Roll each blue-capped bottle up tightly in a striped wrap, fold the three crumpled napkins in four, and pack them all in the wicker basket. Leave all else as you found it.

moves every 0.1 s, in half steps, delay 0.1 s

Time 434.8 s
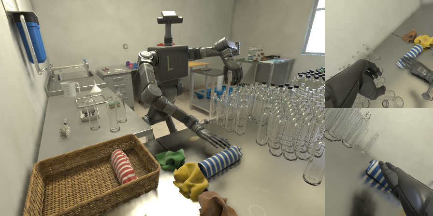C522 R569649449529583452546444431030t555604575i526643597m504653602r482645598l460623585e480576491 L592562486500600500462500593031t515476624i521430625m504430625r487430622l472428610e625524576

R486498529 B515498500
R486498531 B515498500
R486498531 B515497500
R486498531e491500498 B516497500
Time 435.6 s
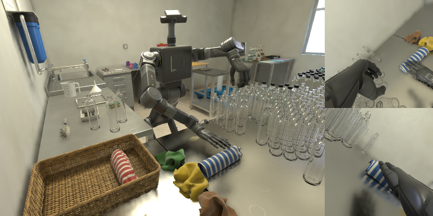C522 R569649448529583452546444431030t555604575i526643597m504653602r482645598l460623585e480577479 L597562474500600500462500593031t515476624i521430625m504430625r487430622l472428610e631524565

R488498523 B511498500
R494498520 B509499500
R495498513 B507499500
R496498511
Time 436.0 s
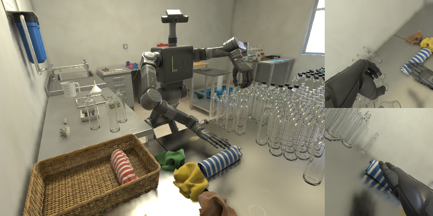C522 R569649448529583452546444431030t555604575i526643597m504653602r482645598l460623585e480578475 L599562471500600500462500593031t515476624i521430625m504430625r487430622l472428610e633524561

B502499500
hold
hold
hold
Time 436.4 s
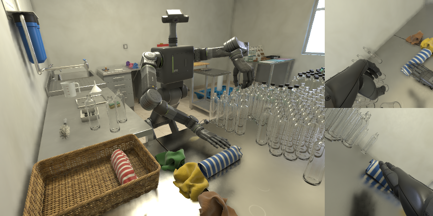C522 R569649448529583452546444431030t555604575i526643597m504653602r482645598l460623585e480578474 L599562470500600500463500593031t515476624i521430625m504430625r487430622l472428610e633524560

hold
hold
hold
R500496492
R500496482
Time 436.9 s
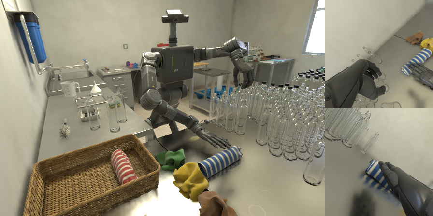C522 R569649448529583452546444431030t555604575i526643597m504653602r482645598l460623585e480578474 L599562470500600500462500593031t515476624i521430625m504430625r487430622l472428610e633524560

R505498474
R509502476
R513506481
R510510488
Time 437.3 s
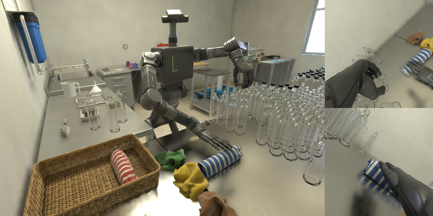C522 R570649444529583452546444431030t555604575i526643597m504653602r482645598l460623585e481578474 L599562470500600500463500593031t515476624i521430625m504430625r487430622l472428610e633524560

R505512495
R502510498
R503506495
R506502491
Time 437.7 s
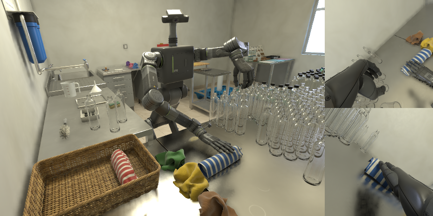C522 R572652441529583452546444431030t555604575i527644596m504653602r482645598l460623585e483579475 L599562470500600500463500593031t515476624i521430625m504430625r487430622l472428610e633524560

R511500484
R514500479l500499500e518494498
R514500479
R514500479i500499502l500498502
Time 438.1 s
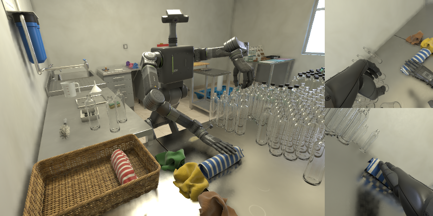C522 R574652438529583452546444431030t555604575i527644596m504653602r482645598l460624583e485579475 L599562470500600500462500593031t515476624i521430625m504430625r487430622l472428610e633524560

R514498479
R512498479l501497503
R512500479
R514500477i500497502l501499502
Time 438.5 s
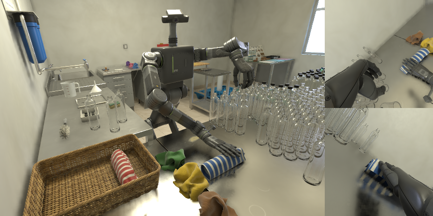C522 R577652434529583452546444431031t555604575i527645596m504653602r482645598l460623585e488579475 L599562470500600500463500593031t515476624i521430625m504430625r487430622l472428610e633524560

R514502479l500499502
R514500479l500500501
R514498479i500501499l500499501
R514498479l500499501e523496503
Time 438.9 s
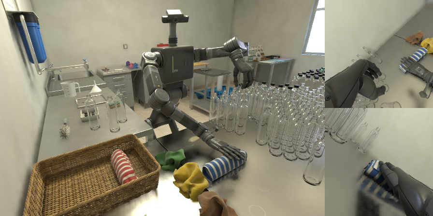C522 R579652429529583452546444431029t555604575i527642598m504653602r482645598l460623585e491579476 L600562470500600500462500593031t515476624i521430625m504430625r487430622l472428610e633524560

R514498479i500501499e526496505
R514496479
R513496481
R509498484
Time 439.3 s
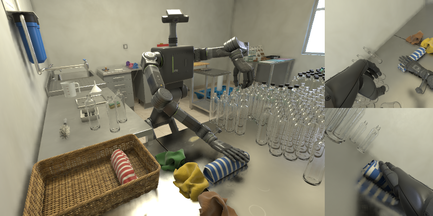C522 R583652425529583452546444431030t555604575i527643597m504653602r482645598l460622586e496578477 L599562470500600500462500593031t515476624i521430625m504430625r487430622l472428610e633524560

Rl500501499
R500498498
Rt500501500
hold
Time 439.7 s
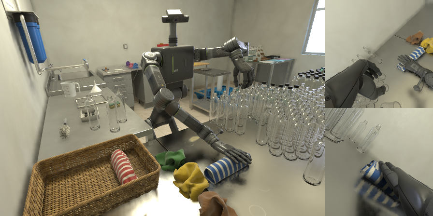C522 R584652422529583452546444431030t556604574i527643597m504653602r482645598l460623585e497578478 L600562470500600500462500593031t515476624i521430625m504430625r487430622l472428610e633524560

hold
Rt499500500
Rt499501500
R500498498
hold
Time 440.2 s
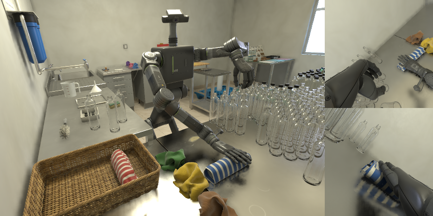C522 R584652422529583452546444431029t556604574i527643597m504653602r482645598l460623585e497578478 L600562470500600500462500593031t515476624i521430625m504430625r487430622l472428610e633524560

Rt499500501
Rt499500501
hold
Rt498501501
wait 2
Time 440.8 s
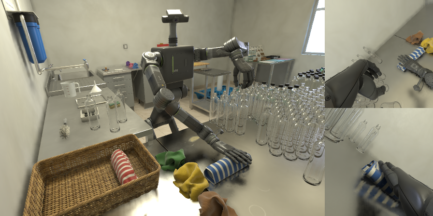C522 R584652422529583452546444431030t557604574i527643597m504653602r482645598l460623585e498579478 L600562470500600500462500593031t515476624i521430625m504430625r487430622l472428610e633524560

Rt497501501
Rt500500501
hold
hold
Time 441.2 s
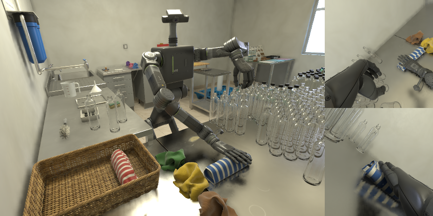C522 R584652422529583452546444431030t556604575i527643597m504653602r482645598l460623585e498579478 L599562470500600500462500593031t515476624i521430625m504430625r487430622l472428610e633524560

Rt499500500
hold
Rt499501499
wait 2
Rt501500500
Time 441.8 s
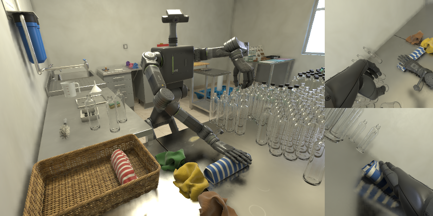C522 R584652422529583452546444431029t555604574i527643597m504653602r482645598l460623585e498579478 L599562470500600500463500593031t515476624i521430625m504430625r487430622l472428610e633524560

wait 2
Rt500499500
Rt501499501
Rt500500501
hold
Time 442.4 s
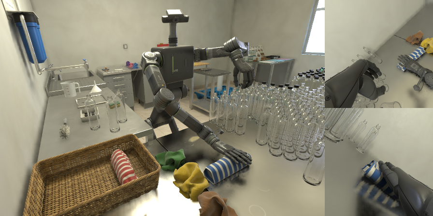C522 R584652422529583452546444431030t557603575i527643597m504653602r482645598l460623585e498579478 L599562470500600500463500593031t515476624i521430625m504430625r487430622l472428610e633524560

hold
Rt497501500
Rt495502500
hold
Rt500500499
Rt500500499
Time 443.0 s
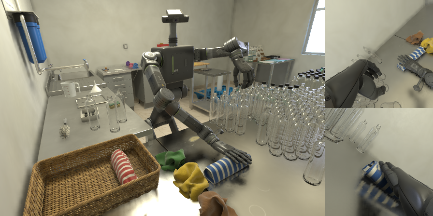C522 R584652422529583452546444431029t554605575i527643597m504653602r482645598l460623585e498579478 L600562470500600500462500593031t515476624i521430625m504430625r487430622l472428610e633524560

hold
Rt501500500
hold
hold
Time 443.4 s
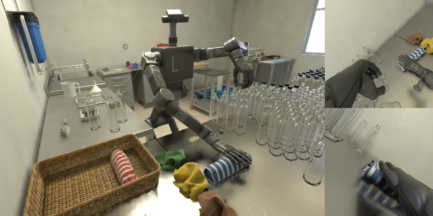C522 R584652422529583452546444431029t556604574i527643597m504653602r482645598l460623585e498579478 L599562470500600500463500593031t515476624i521430625m504430625r487430622l472428610e633524560

hold
Rt500500501
hold
Rt499500501
hold
Rt501499500
Rt499500500
hold
